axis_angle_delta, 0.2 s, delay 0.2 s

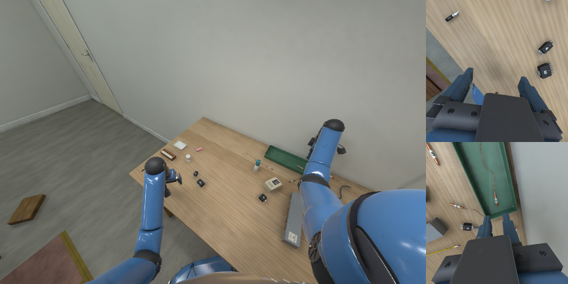R 508 -664 138, 5 -8 -100, 59 -80 9, 25. L 514 130 97, 21 -4 -98, 0 -100 4, 94. Base. Camera 110 -16 770, 69 -14 -71, -19 -98 0

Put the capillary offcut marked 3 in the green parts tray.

done
